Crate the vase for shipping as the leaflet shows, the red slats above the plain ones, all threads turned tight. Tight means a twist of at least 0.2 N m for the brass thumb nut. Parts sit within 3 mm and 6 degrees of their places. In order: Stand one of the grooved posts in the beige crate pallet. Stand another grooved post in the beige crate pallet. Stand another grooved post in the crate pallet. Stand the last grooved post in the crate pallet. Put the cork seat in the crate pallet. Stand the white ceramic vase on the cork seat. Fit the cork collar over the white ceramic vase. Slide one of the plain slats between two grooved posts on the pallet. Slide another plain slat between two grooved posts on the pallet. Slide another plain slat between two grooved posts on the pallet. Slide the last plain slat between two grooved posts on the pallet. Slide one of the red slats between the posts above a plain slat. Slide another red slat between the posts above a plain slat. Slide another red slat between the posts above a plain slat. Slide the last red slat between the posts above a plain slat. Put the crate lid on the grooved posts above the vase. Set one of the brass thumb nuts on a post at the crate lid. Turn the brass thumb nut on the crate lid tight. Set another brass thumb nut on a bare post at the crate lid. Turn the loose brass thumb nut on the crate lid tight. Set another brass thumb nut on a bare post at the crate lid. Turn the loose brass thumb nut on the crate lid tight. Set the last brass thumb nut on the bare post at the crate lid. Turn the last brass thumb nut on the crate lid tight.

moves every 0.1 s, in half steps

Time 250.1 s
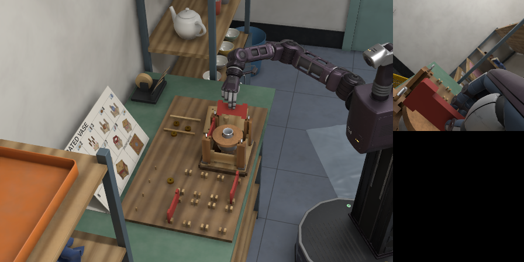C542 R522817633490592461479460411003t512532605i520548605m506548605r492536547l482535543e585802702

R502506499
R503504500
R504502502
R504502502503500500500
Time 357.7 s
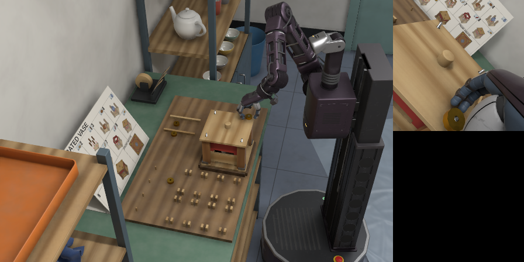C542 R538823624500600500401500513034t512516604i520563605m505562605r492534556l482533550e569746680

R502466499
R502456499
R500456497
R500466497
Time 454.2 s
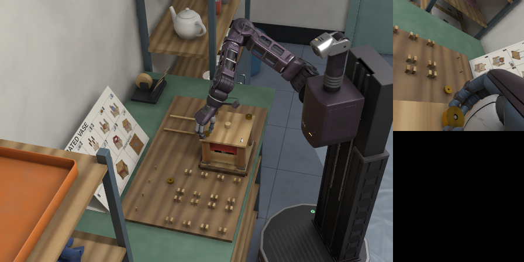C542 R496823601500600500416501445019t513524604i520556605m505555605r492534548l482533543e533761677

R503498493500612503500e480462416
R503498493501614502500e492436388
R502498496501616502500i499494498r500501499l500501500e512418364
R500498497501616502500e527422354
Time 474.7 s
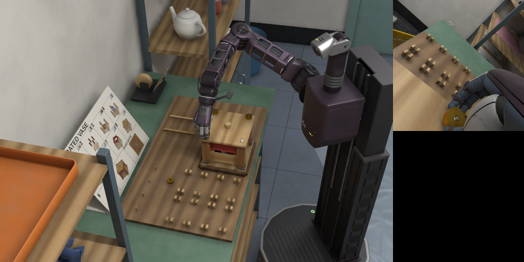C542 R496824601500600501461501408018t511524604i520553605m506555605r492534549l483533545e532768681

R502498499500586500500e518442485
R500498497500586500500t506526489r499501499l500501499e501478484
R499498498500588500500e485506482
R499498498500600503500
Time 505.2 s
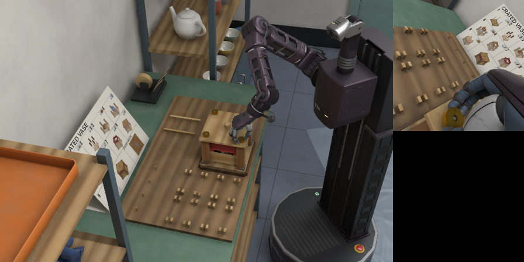C542 R528823592500600500400500491019t512523604i520555606m505554605r491535547l482535543e546746654

R502500496501610502500t502509498i499494499m500496499r500501500e559476393
R502498496501578502500t501503499i500498499m500499499
R503498498501538502500t500499500i500501500m500501500r500499500
R502500499501506502500t501496500i500503500m500502500r500499500
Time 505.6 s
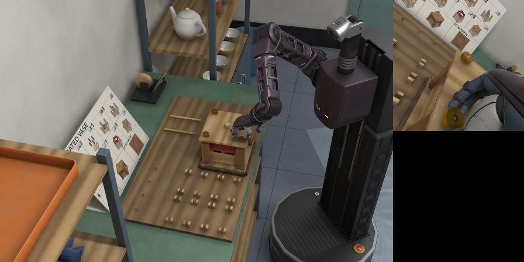C542 R529823592500600500411500545021t511522604i521556606m505556605r491535547l482535543e554744639

R502500499501484502500t501495500i500505500m500504500e503492505
R502498499500446500500t501494500i500507500m500506500r500500503l500500502
R503498500500410500500t501497500i499504500r500499503l500499502e471498574
R504500502500392500500r500499506l501498505e440530606
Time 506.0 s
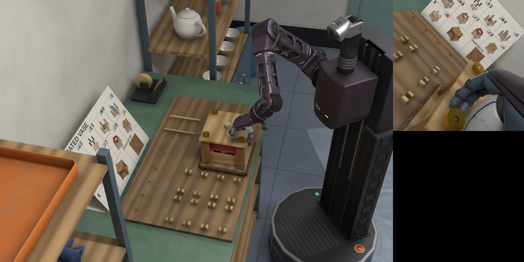C542 R529823591500600501401500511033t512516604i520562606m505562605r491534549l482534544e552743646

R501500502500390500500l500499503
R500500500499390498500
R503500500500390500500r500500502l500500501
R503498500500396500500l500500501
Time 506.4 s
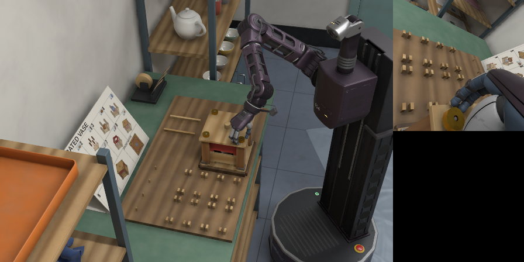C542 R529823592500600501422500438033t513516604i520562606m505562605r492534554l482533548e542751668

R502500499500404500500l500500501
R502500499499410498500r500500501l500500501e485534542
R499500498499414498500l501500501
R499498498499416498500
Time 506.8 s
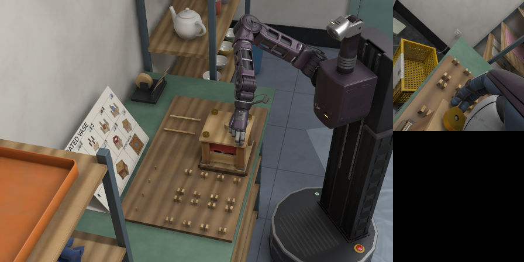C542 R529823592499600501476501403033t513516604i520562606m505562605r492533555l482533549e538759678

R499500498500410500500l501500501
R500500500500404500500e468582486
R502500499500398500500
R503500498500392500500t500502500i500496500m500497500
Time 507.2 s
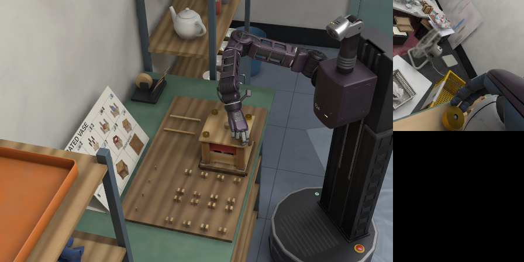C542 R528823592499600501541501409033t513516604i520562606m505562605r492533556l482533550e531775676

R503500498500412500500t500511500i500494500m500489500e487536440
R502500499500446500500i500494500m500492500
R502498499500476500500t500504500i500494500m500494500
Ri500498499m500497498
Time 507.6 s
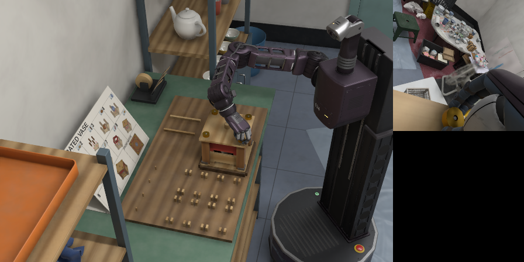C542 R528823592500600500576500436021t513522605i520556606m505556606r492533556l482533550e530781667

R502500499501498502500t500507498i500496499m500495498r500500498l500500499
Rt500513496i499494498m500493497l500500498
Rr500500497
R503500500500514500500t500507498i499496499m500494498l500500498
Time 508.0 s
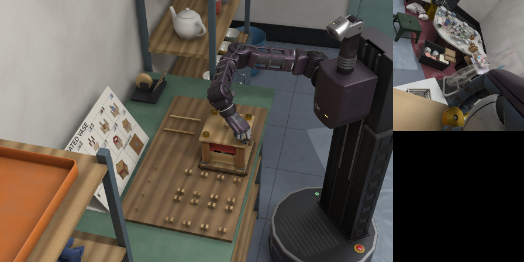C542 R528823592500600500577500436019t513524604i520556605m505556606r492533554l482533548e530781667

R504500499502556499500r500500498l501500498
R504498499503594500500r500500498e513458564
R503498500501610502500t500509498r500500498l500500498
R503498498498608501500t501511497i499495498m499493497r500500498e532414539
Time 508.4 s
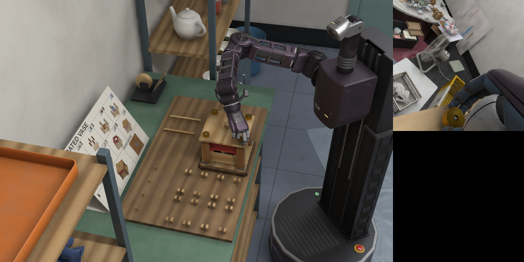C542 R528823592499600502532502405020t513523604i520555605m506556606r492533551l483533546e532773677

R503498498496596501500t501512497m499492497r500500498l500500498e541398510
R503498498498586501500r500501498l500501498
R502498499500580500500
R502498499500578500500r500501499e531442468
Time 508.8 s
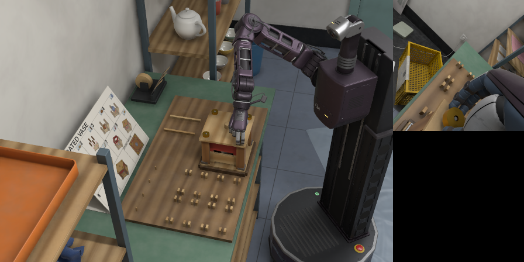C542 R529823592500600501469501405019t513523604i520555605m505555605r492534549l482534543e541753675

R503498500498578501500t501509498i500497500m500494498r500501499l500501499e507486478
R502498499498582501500
R502498499500596500500t501510497i499495499
R502500496500608500500t500511496i499494498m500492497r500501499
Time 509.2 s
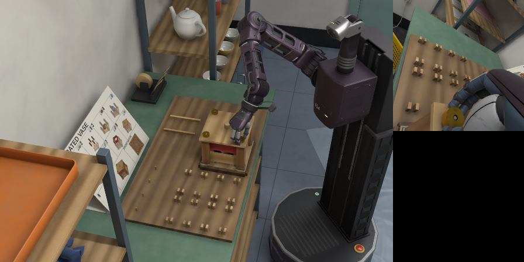C542 R529823592501600501421501439020t513523604i520556605m505556605r492535548l482535543e543749667

R502500496500616503500
R502498499501616502500t501512497e537478396
R502498499501616502500i499496499e551476391
R503498498501604502500t501508498i499498499m500496498e551482403
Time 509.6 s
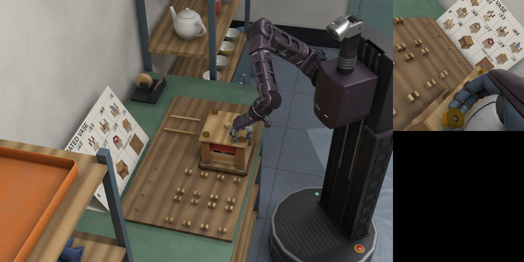C542 R528823592500600501401500516019t512523604i520554605m505555605r492536547l482535543e550745646

R503498498501568502500t500502500i500499500m500499500
R503498498500528500500t500498500i500501500m500501500
R503498500500500500500t500496500i500503500m500503500
R503500500500476500500t500495500i500505500m500504500
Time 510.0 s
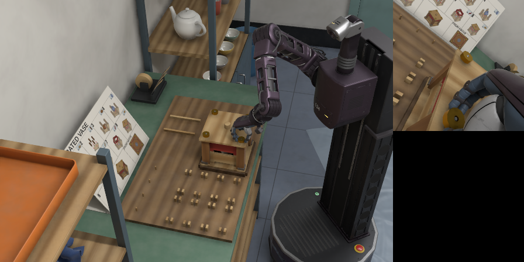C542 R528823591500600501410500544024t512521604i520557605m505558606r492536547l482535543e554744639

R503500500500438500500t500497500e491488546
R503500500499406498500i500503500m500503500r500500502l500499503e469500581
R504498502499392498500t501499500r500499503
R501500502499390498500i500501500r500498504l500498505
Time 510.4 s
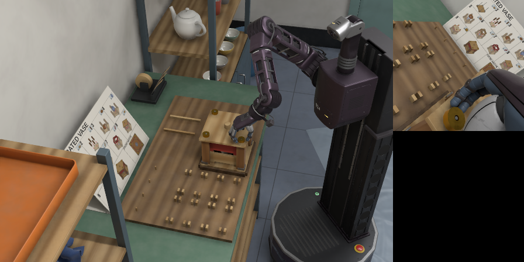C542 R529823591500600501401500488031t512518604i520561605m505562606r492535549l482534545e548744652

R500500500500390500500t501499500i500501500r500499505l500500503
R502500499500390500500l500500502
R503498500499398498500r500500503l500500501e478532577
R503500500499408498500r500500502l501499502
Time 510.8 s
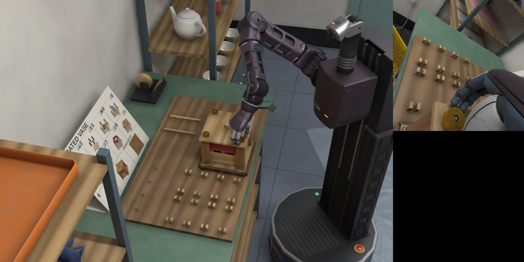C542 R529823592500600502437501423032t513517604i520562605m505562606r492534554l481534548e542750671

R502498499497414500500e473552548
R500498497497416500500
R499500498499418498500
R499502498500410500500
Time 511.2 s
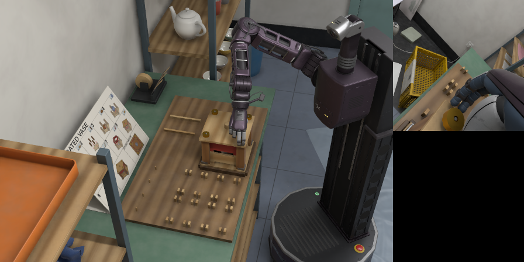C542 R529823592500600501492501400032t513517604i520562605m505562606r492534555l482533550e536763679

R500500500500402500500
R502500499500396500500
R503500498500394500500t500503500i500497500m500496499e482552439
R503500498500416500500t500510500i500490500m500494499
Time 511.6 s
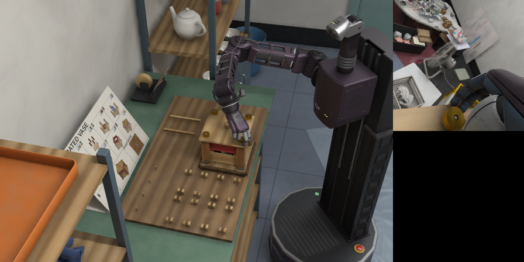C542 R528823592500600501559501419031t513518604i520561605m505561605r492534555l482533550e530779672

R503498498500448500500m500495500
R503500500500476500500t500503500i500495500m500496500
R503500500t500497500i500501500m500495500
Rt500503499i499497499m500499499
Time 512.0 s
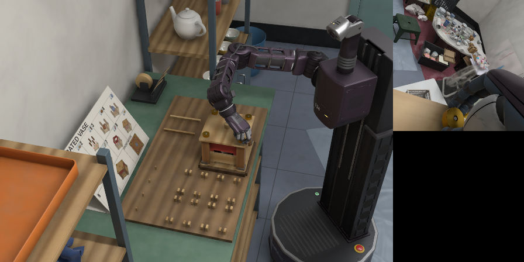C542 R528823592501600500577499436022t513521605i520556606m505556606r492534555l482533550e529781667

Rt500509498i499494499m500498499r500500499l500500499
Rt501513497i499492498m500495498r500500497l500500498
Rt501509498i499493498m500495498
R502500499501504502500l501500498
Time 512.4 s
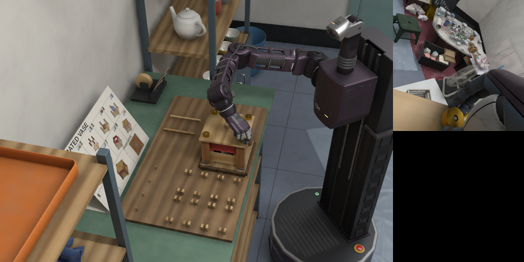C542 R528823592500600500577500436020t513523604i520555606m505556605r492534553l482533548e529781667

R502500499501538502500r500500498l501501498
R502500499501580502500r500500498e510466559
R503498500500606503500t501510497r500500498l500500498
R504498499498612501500t501511497i499493498r499500498l500500498e528424554
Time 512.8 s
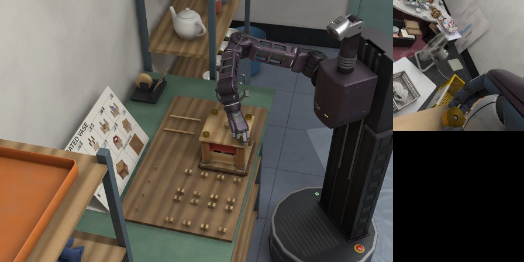C542 R528823592499600502530502405020t512523604i520555605m506556604r492534550l483533545e531775676

R503498498498602501500t502512497i499492498m499494499r499500498e538404522
R503498498498588501500r500501498l500501498
R503498498498582501500t503513497
R503500498498578501500m500495498r500501499l500501499e539426468
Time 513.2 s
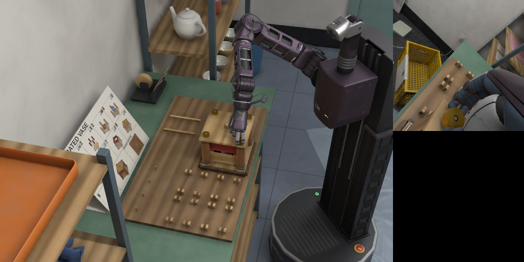C542 R529823592500600501468501405019t512523604i521555605m505555605r492535548l482534543e539756676

R503500498500580500500r500501499e515470472
R503500498500582500500e498498470
R503500498498594501500
R502500496500606503500
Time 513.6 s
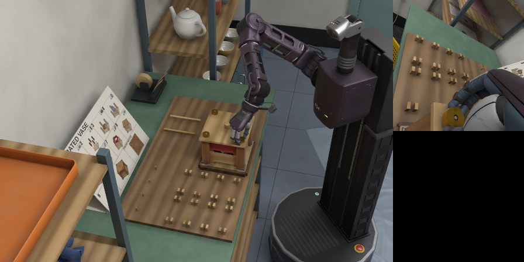C542 R529823592500600500419500442019t512524604i521555605m505555605r492535547l482535543e542751669

R502498496500614503500e526472401
R502500496501616502500e539470392
R502500496501616502500e548472388
R502500496501612502500t503511497i498493498m500496498e556478392
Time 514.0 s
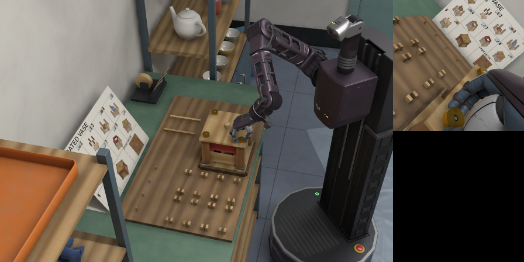C542 R529823592500600500402500519019t512523604i521555605m505555605r492535547l482535543e549745648

R502498496500582500500t501504499i499498499m500498499e544488423
R503498498500542500500t500499500i500501500m500501500
R502500499500508500500t501497500i501503500m500502500
R502500499500486500500t501495500i500505500m500504500
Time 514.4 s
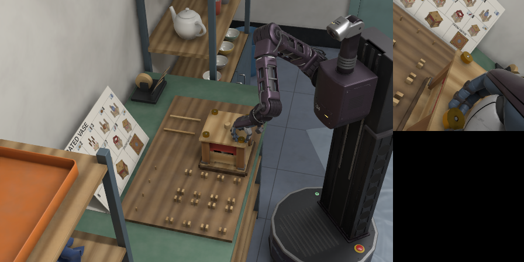C542 R528823591499600500410499543024t511521604i521557605m505557605r492535547l482535543e554744638

R502500499502450499500t502494500i500506500m500506500r500499503l500498502
R503498500502414499500t501496500m500504500l500499504
R504498502502394499500r500498504l500499504e457510596
R504500502499390498500r500499505
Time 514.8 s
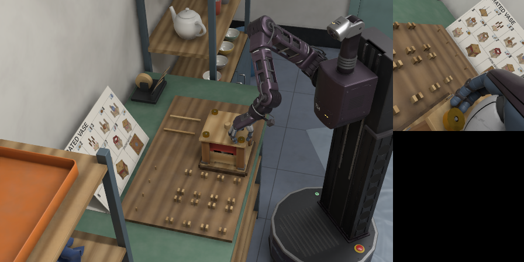C542 R529823591500600501401500484033t512516604i521562605m505562605r492534551l482533547e549744650

R503500500499390498500i499500500
R503500500500390500500l500500501e470530597
R503500500500398500500l501499502
R502500499500406500500r500500501
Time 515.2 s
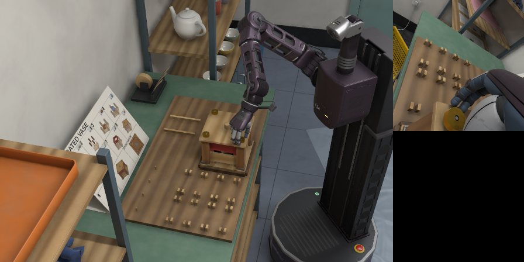C542 R529823592499600501439500421034t512516604i520562605m505562605r492533555l482532549e543750669

R499500498500410497500
R499498498499414498500l500500501
R499500498499418498500
R500500500500414500500
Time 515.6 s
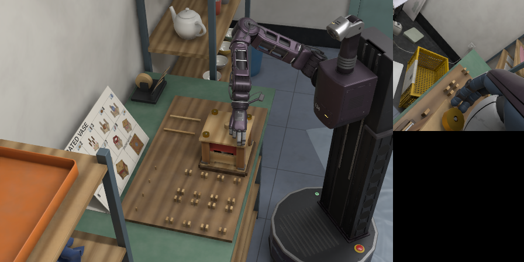C542 R529823592499600501495501400034t512516604i520562605m505562605r492533555l482532550e537761678

R500500500502404499500
R502500499500398497500
R503500498500392497500e477562443
R503500498500408500500t500511500i500489500m500490500
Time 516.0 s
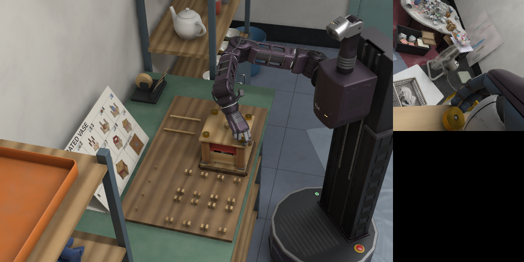C542 R528823592500600501562501422033t512516604i520562605m505562605r492533555l482532550e530778673

R503500498500438500500t501504500i500498500m500499500
R502500499500470500500t500503500i500496500m500497500
Ri500495500m500495500
Rt500499500m500495500
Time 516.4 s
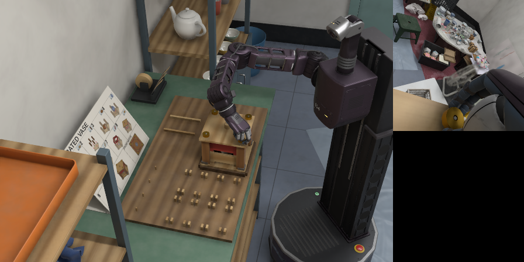C542 R528823592500600500577500436022t512521605i520556606m505556606r492533555l482532550e530781667

R503500498501500502500t500501500i500498499m501500500
Rt501506499i499496499m500498499
R501500502501508502500t501512497i499494498m500496498r500500498l500501498
R501500502501546502500t501510498l501500498e505482538
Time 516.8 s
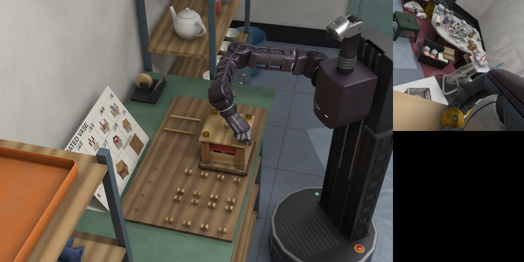C542 R528823592499600501573501432020t512523604i520555606m505556605r492533554l482533549e530781667

R500502500498586501500t501508498r500500497l501500498
R500500500498608501500t501509498m500495498l500500498e520446567
R502500499498610501500t501511497i499492498m500494498r500500498l500500498
R502500499498598501500r500500498l500500498e539400517
